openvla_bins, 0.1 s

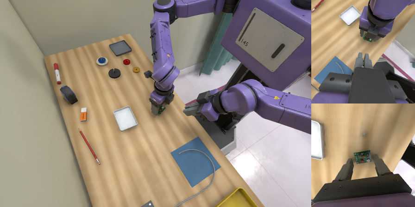R 18 14 713, -7 54 84, 62 -64 46, 61. L 120 26 592, -55 20 81, 47 -72 50, 7. Camera 631, 7 -54 -84

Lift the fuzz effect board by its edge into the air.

128 130 130 128 128 128 155 128 128 128 128 128 128 16
